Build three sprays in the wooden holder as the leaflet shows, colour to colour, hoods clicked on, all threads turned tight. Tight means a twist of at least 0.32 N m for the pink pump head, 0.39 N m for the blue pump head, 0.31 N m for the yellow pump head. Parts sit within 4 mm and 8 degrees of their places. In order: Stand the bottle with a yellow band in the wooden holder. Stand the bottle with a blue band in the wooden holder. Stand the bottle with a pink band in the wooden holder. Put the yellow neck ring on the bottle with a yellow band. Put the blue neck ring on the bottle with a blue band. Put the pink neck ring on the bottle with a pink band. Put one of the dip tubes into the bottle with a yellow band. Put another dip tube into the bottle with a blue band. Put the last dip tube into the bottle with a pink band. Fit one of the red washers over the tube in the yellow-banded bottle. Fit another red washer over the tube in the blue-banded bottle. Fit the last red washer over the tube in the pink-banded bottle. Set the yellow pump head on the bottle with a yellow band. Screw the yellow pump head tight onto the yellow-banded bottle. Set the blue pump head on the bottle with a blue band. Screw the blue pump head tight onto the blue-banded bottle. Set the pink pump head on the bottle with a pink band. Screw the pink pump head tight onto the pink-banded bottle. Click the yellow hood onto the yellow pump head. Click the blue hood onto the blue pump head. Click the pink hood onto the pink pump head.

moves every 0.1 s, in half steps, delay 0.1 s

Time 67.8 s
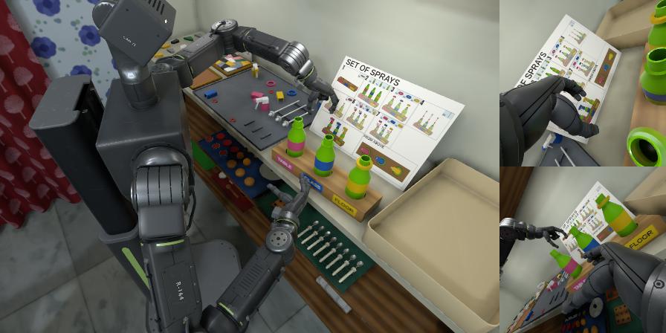C545 R520658390466500594594500534080t513490603i518589604m503590605r489590602l476588586e463661286 L551640456501600499400501491056t512495604i520427605m506427605r492467555l483467550e470600509

L454526626500464502500
L456526628502464502500e422508534
L459526629502462502500
L465526629502462500500
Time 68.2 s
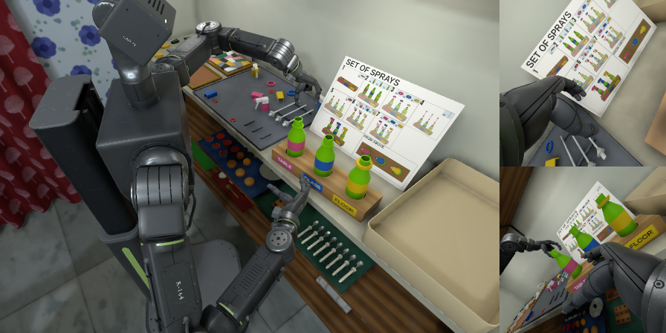C545 R520658390466500594594500534080t513490603i518589604m503590605r489590602l476588586e463661286 L543645479501600499405500470056t512495604i520427605m506427605r492467555l483467550e456603516

L471524630500460500500
L479524631500462500500
L485524630500464502500
L493524630502466500500
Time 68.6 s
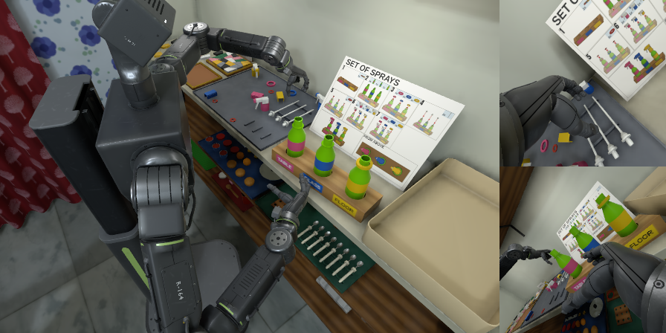C545 R520658390466500594594500534080t513490603i518589604m503590605r489590602l476588586e463661286 L538650502501600498414500448056t512495604i520427605m506427605r492467555l483467550e446605519

L499524632502466500500
L506524633502464500500e508504499
L513524629502464500500
L517530627502462500500
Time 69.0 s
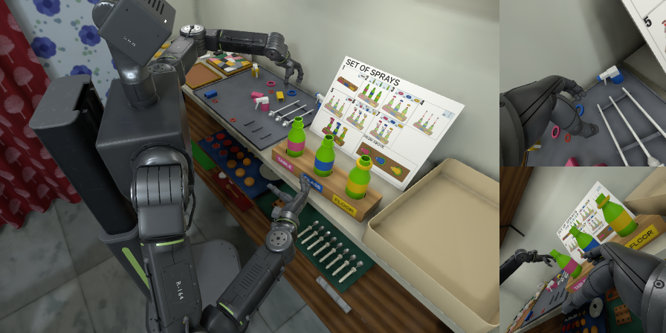C545 R520658390466500594594500534080t513490603i518589604m503590605r489590602l476588586e463660286 L539654526500600498427499431056t512495604i520427605m506427605r492467555l483467550e446606519

L518540621504462499500
L515558603504464499500
L512574579504470499500
L507576547502476500500
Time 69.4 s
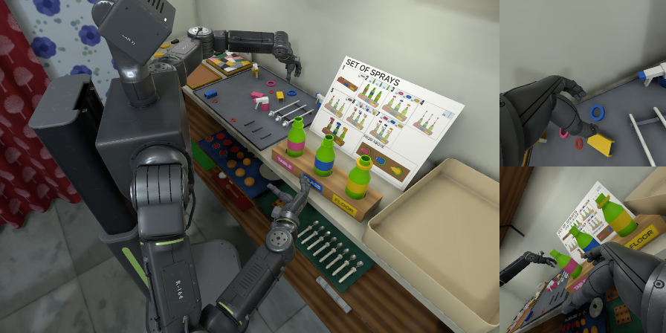C545 R520658390466500594594500534080t513490603i518589604m503590605r489590602l476588586e463660286 L542663547500600499445499417056t512495604i520427605m506427605r492467555l483467550e454610517

L503568522502484500500
L503544506
hold
hold
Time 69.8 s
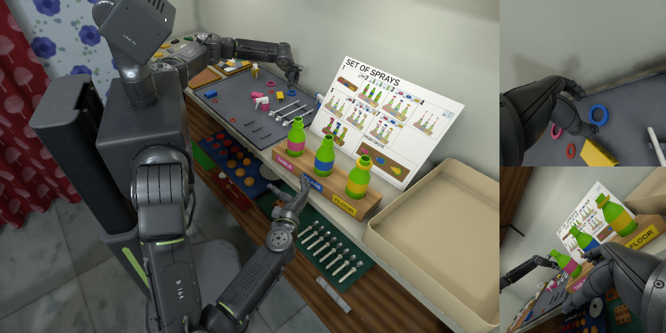C545 R520658390466500594594500534080t513490603i518589604m503590605r489590602l476588586e463660286 L542674552500600499452499412056t512495604i520427605m506427605r492467555l483467550e458613515

hold
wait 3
L499498496
hold
L499496496
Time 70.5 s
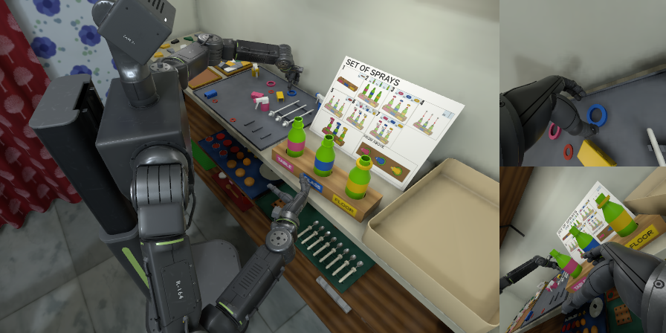C545 R520658390466500594594500534080t513490603i518589604m503590605r489590602l476588586e463660286 L543674551500600500452500412056t512495604i520427605m506427605r492467555l483467550e458613515

hold
hold
hold
L498514498
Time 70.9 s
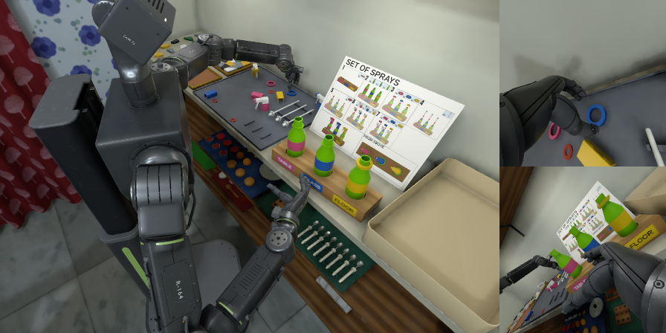C545 R520658390466500594594500534080t513490603i518589604m503590605r489590602l476588586e463660286 L543674551500600500452500412056t512495604i520427605m506427605r492467555l483467550e458613515

L496528499
L496538499
L498538498
L498530498
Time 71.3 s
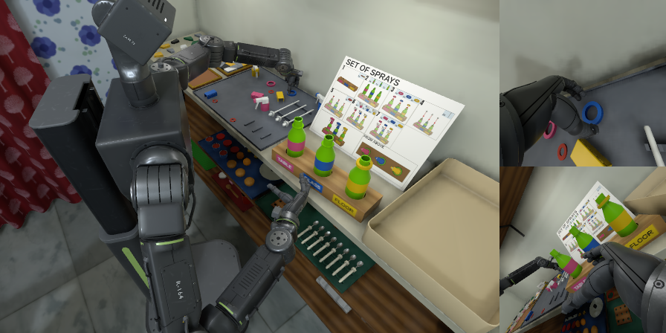C545 R520658390466500594594500534080t513490603i518589604m503590605r489590602l476588586e463660286 L542680551500600500452500412056t512495604i520427605m506427605r492467555l483467550e459616514

L498520498
L498508498
hold
Lm499500500
